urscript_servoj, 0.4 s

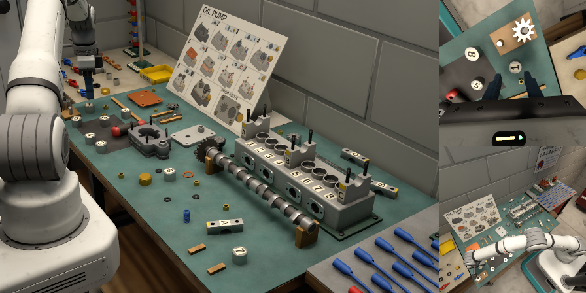R joints -61 53 70 0 57 82, 389 586 69, 0 0 -100, 36 93 0, 43. Torso joints 483. Base. Camera -136 -857 709, 50 72 -48, 83 -56 1
servoj([-1.0602, 0.9259, 1.2241, -0.0031, 0.9957, 1.4287])
rq_move(154)
set_torso([0.483])
set_base([0.000, 0.000, 0.0000])

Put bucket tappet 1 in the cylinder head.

servoj([-1.0702, 0.9853, 1.2042, -0.0030, 0.9568, 1.4385])
set_base([0.000, 0.000, -0.0002])
